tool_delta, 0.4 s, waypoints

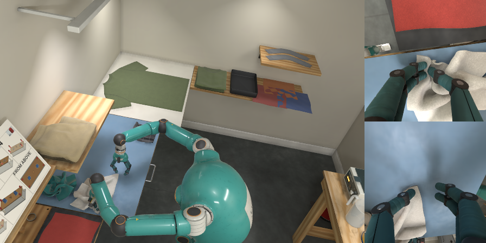R -177 1517 1266, 6 98 -17, 99 -8 -11, 39, tips 0 -29 145, 12 28 146, -12 27 146. L -268 1530 1016, -2 100 1, -95 -3 32, 0, tips 0 13 145, 12 -4 147, -12 -3 147. Base. Camera 2351, 8 64 76, 99 -13 0

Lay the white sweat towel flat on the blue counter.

R481471481508517491501t500500501i500500501m500501501 L500500505501500500500t500485493i500512494m500514493 B500500500
